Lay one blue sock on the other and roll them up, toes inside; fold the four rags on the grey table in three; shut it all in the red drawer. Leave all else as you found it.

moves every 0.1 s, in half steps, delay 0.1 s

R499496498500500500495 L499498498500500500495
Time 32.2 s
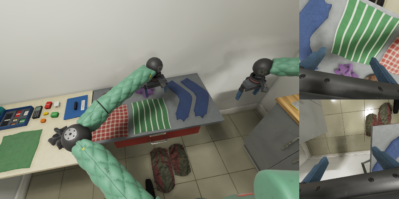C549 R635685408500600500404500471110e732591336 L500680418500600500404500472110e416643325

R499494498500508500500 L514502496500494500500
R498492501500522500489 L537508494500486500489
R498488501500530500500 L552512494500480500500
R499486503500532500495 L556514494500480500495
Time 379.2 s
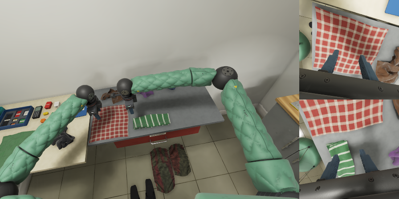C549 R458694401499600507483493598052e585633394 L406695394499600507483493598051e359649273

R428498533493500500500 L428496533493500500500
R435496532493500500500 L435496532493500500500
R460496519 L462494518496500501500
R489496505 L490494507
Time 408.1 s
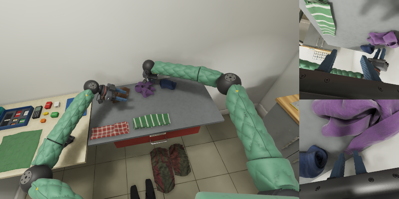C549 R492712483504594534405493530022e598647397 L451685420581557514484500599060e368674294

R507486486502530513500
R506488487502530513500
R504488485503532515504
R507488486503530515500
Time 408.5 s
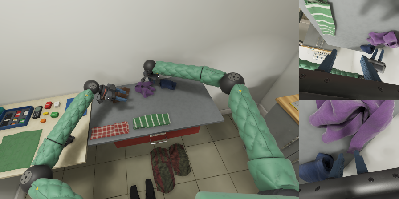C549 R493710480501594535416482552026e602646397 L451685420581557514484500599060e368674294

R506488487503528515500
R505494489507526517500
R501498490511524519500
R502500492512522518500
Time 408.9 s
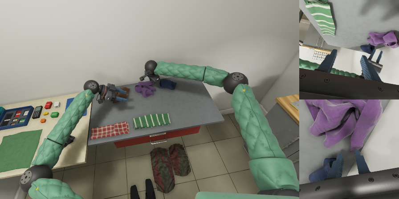C549 R493708478498593538432471568030e607646397 L451685420581557513484500599060e368674294

R502500492514522517503
R502502492515522519500
R502502492513522520500
R503500493512522518500
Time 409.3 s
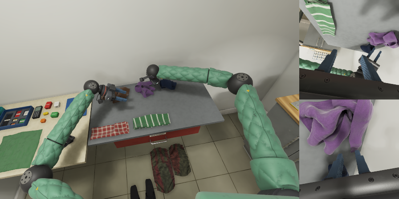C549 R493709476493587548450455574030e612648397 L451685420581557514484500599060e368674294

R502498492514522517500
R502500492515522519500
R504500492513520520500
R504498492513520520500
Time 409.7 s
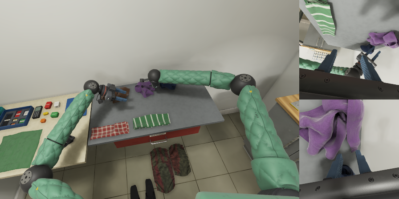C549 R493710475490581558470442576033e616650397 L451685420581557514484500599060e368674294

R502498492514520517500
R501500494508512509500
R503498498502504503500
hold
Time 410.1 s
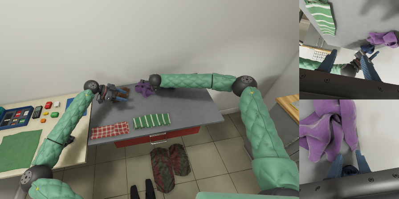C549 R493710473489574566487433573033e619653397 L451685420581557514484500599060e368674294

hold
R511486488493498507503 L502502511501500504497
R519476478483498514500e528502496 L501508523498502508494
R525472476481498518500 L503510529498502508500
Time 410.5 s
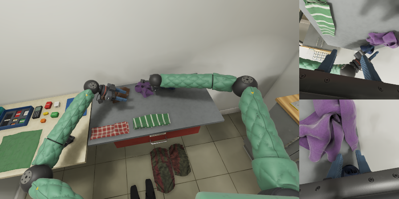C549 R494709473487575565489434574033e621653396 L450686421580558514484500599060e368674295

R522472476481496518503 L501508531499500510500
R520474472479496516500 L497508528499500510500
R521472474479498516500 L501508526498500508494
R521472474481498518500 L499512527498500508500
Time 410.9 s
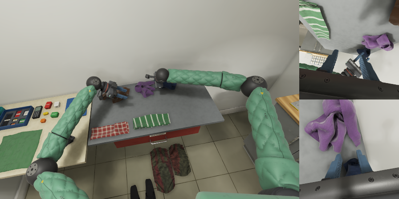C549 R499704467475582552495445583037e631652394 L450688428576564512485500599054e372672301

R524470474481496518503 L500510529499500510497
R521470474481496518500 L502508528499500510500
R524470474481496518500 L499510527499502510500
R531474474482494519500 L501512526498502508500
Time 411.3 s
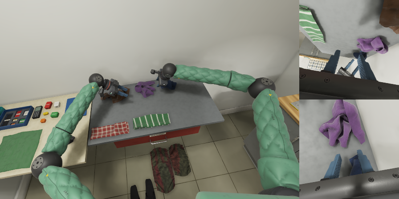C549 R503698462463584539499458591040e641654392 L449691434572569511485500599045e376671307

R538478474484490520504 L502512525498500508497
R544480476484490523500 L504512524500500507500
R544478476484490523500 L506512523500502507500
R543478474484488523500 L503514522500502507500
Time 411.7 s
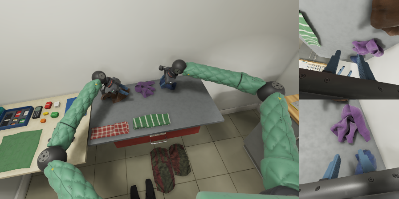C549 R511693457449582526499470595044e653659388 L450695440568573510486500599042e380669313

R541476475484488523504 L503514522500500507497
R542476477484490523500 L501514523500500507500
R542476477484490523500 L501512523499502506500
R544476476484488523500e533532481 L501512523499502506500
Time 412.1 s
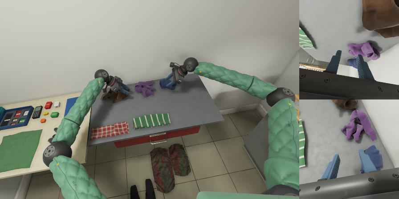C549 R520689452434574512496481598048e665665382 L450698446564576509487500599039e385669318

R543476474484488523505e530532480 L501512523500500507497
R543472474484490523500e528530481 L503512522500500507500
R543474474484490523500e527536479 L500514522500500507500
R541476475484488520500 L500516522500502507500
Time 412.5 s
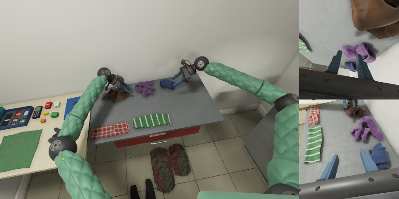C549 R531684447422562497490492599053e675671376 L451702452560579507488500599036e390668324

R539474476484488520500 L500510522500502507500
R525484483490494514500 L501508512
hold
hold
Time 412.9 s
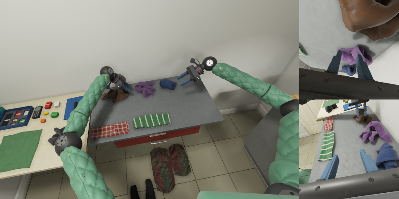C549 R539680443415550486484500599053e682676371 L451705456557582506489500599036e394667328

hold
hold
hold
R498498497 L498498497
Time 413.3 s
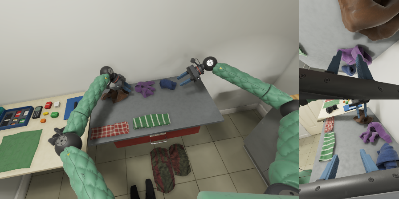C549 R539679443414550486484500599053e682676371 L451705456557582506489500599036e394667328

R495498496
hold
hold
hold
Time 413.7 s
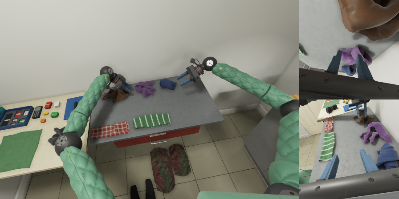C549 R538680442414550486484500599053e681676371 L451705456557582506489500599036e394667328

L502502506499510496497
L504508514499518491495
L507514517501522490500
L504512517501522490500
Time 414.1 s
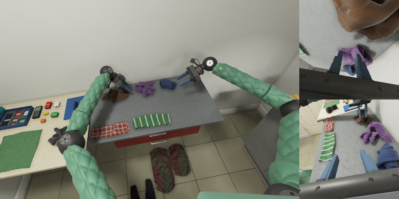C549 R538680442414550486484500599053e681676371 L451706458560580502496501600031e398668331

L506508516499524491500
L506508516499522491497
L506510516499522491500
L504512514499522491500
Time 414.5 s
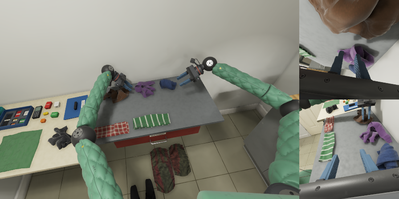C549 R538680442414550486484500599053e681676371 L452709462565576490513501599028e410671340

L505510511500520493500
L504508507500518493500
R497498499 L497500495500500500500
L499506498
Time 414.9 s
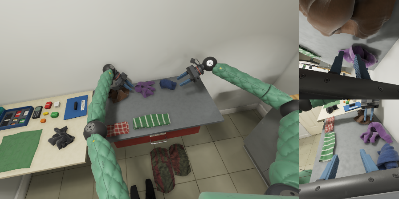C549 R538679442414550486484500599053e681676372 L453710464567573483525500597028e421671346

hold
hold
L501498497
hold
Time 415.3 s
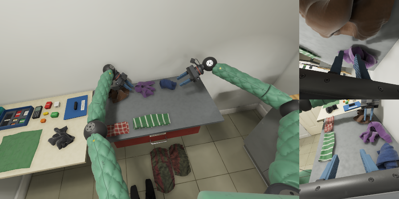C549 R538680443414550486484500599053e681676371 L453711465567572482525501597028e421671347

R499498498 L503506498500494500500
L509516499503486501500
L508520497503482501500
L509516496501482502500
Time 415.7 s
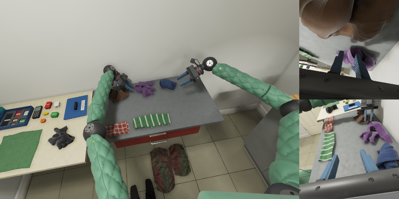C549 R538680443414550486484500599053e681676371 L454714465567573486520500598028e419673345

L512512497501488502500
L514508496
L514506496
L514506496
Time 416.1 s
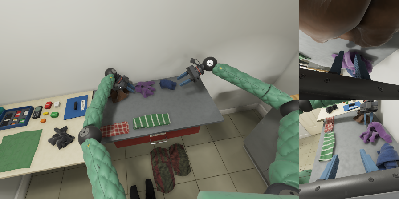C549 R538680442414550486484500599053e681676371 L457717465567573492512500599028e414675342

L514506496
L514504496
L516502494
L516502494
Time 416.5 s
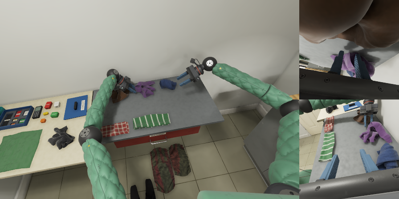C549 R538680442414550486484500599053e681676371 L460719465568573492512500599028e414677342

L509502496
hold
hold
L503496493501498497492
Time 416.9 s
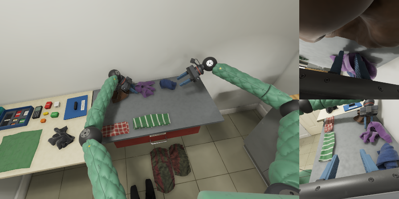C549 R538680442414550486484500599053e681676371 L462720465568573492512500599028e414677342

L508496490501498497480
L508498490
hold
L501498497
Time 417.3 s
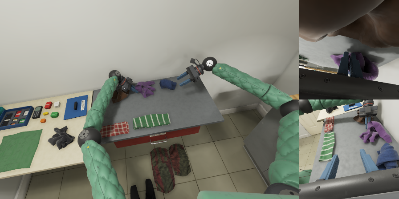C549 R538680442414550486484500599053e681676371 L463720464568573493511500599005e412678341

L501496497500500500495
L501496497
hold
hold
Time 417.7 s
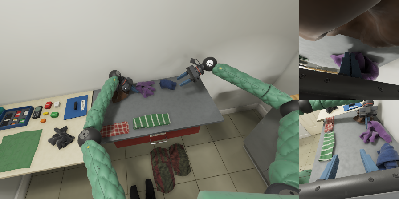C549 R538680442414550486484500599053e681676371 L464720464568573493511500599002e412678341

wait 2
L501482494501498504500
L503468491500496507500
L502462489501496509500
L502464489501496509500
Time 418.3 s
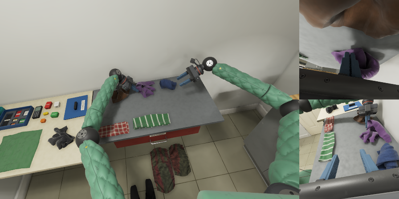C549 R538680442414550486484500599053e681676371 L464716463566575494509500600002e411676340

L503464491500496507500
L504464492500496507500
L508458490501494512500
L516450487501492516500
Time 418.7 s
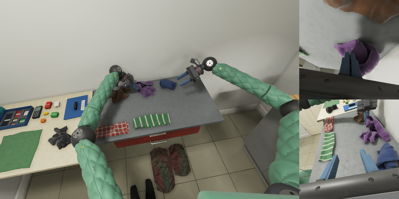C549 R538680443414550486484500599053e681676371 L465709461561579496506500600002e408671338

L517446486501492519500
L519448485501490519500
L518448488499490517500
L517450489499492517500
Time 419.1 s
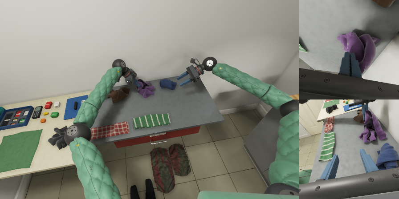C549 R538680442414550486484500599053e681676371 L469698459549587501499500600002e405661337

L517448489499492517500
L517446486501492519500
L518444483501492519500
L518442481498494518500
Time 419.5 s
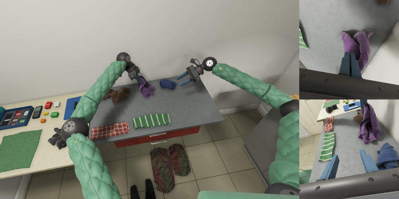C549 R538680443414550486484500599053e681676371 L473687457536593503492500600002e406651337

L517440482497496517500
L518438481498496518500
L517440479498494518500
L518438481498494518500
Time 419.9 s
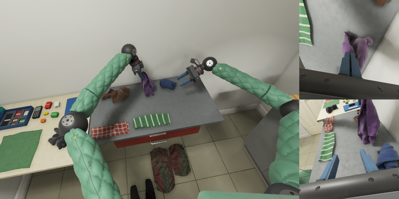C549 R538680443414550486484500599053e681676371 L478675453523597502489500599002e409639338

L518438481498496518500
L517440479498496518500
L517438479498496518500
L520438479499496517500
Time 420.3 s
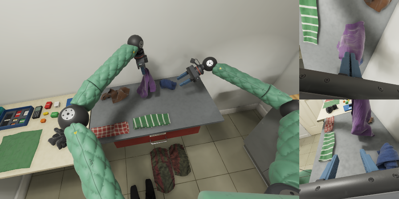C549 R538680442414550486484500599053e681676371 L482662449509600501485500599002e415628338

L521440477503498515500
L520444472504500514500
L520446472506500513500
L522444471507500514500
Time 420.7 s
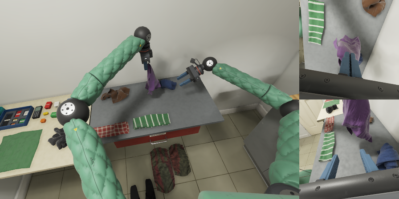C549 R538680442414550486484500599053e681676372 L487650444498600503484496599002e419618337

L522446471507500514500
L523444473507500514500
L522444471506500513500
L522444471506500513500
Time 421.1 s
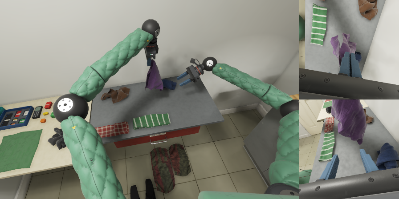C549 R538680442414550486484500599053e681676372 L492638439487599509485489598002e422608335

L522444471507500514500e534454494
L521448474506502513500e540436485
L512468482504502507500e531458492
L502486492
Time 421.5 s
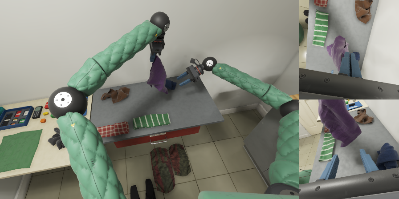C549 R538680442414550486484500599053e681676372 L497627434477596513487483598002e427596331

hold
hold
hold
hold
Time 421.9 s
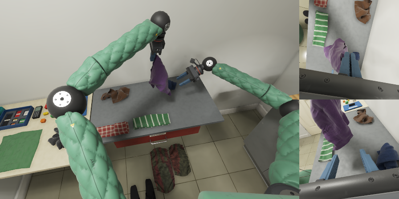C549 R538680443415550486484500599053e681676372 L496627434477596514488483598002e428593330

L500494493
hold
hold
hold
